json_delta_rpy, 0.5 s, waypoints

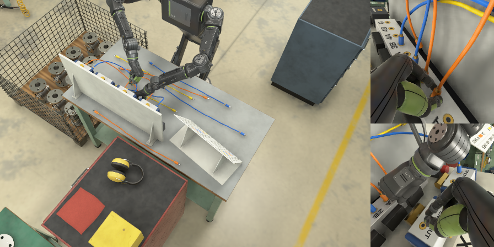R 622 9 1046, 65 -18 -74, -3 97 -26, 0, tips 15 41 123, 17 53 126, 6 44 68, -10 41 61, -21 40 55. L 657 57 860, 67 17 -72, 2 97 25, 2, tips 16 -34 124, 16 -57 126, 6 -45 63, -10 -43 56, -22 -42 51. Base. Camera 1390 816 2550, -42 -23 -88, -54 84 3

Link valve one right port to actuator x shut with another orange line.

{"right": {"position": {"x": -13.4, "y": -12.7, "z": 0.7}, "rotation": {"roll": 1.2, "pitch": 0.9, "yaw": -0.2}, "grip": 0.17, "thumb": {"thumb_x": -0.1, "thumb_y": -17.3, "thumb_z": 0.7}, "index": {"index_x": -2.1, "index_y": 17.5, "index_z": 0.3}, "middle": {"middle_x": 0.0, "middle_y": -0.1, "middle_z": 6.2}, "ring": {"ring_x": -0.5, "ring_y": 0.5, "ring_z": 2.5}, "little": {"little_x": 0.0, "little_y": -2.0, "little_z": 3.0}}, "left": {"position": {"x": 0.0, "y": 0.6, "z": -0.1}, "rotation": {"roll": 0.0, "pitch": 0.0, "yaw": 0.1}, "grip": 0.00, "thumb": {"thumb_x": 1.4, "thumb_y": -11.0, "thumb_z": -3.0}, "index": {"index_x": 2.0, "index_y": 13.0, "index_z": -4.0}, "middle": {"middle_x": -0.1, "middle_y": 0.5, "middle_z": 0.6}, "ring": {"ring_x": 0.3, "ring_y": 0.3, "ring_z": 0.0}, "little": {"little_x": 0.5, "little_y": 0.3, "little_z": 0.3}}, "base": {"forward": -0.2, "left": 0.0, "turn_left": 0.0}}
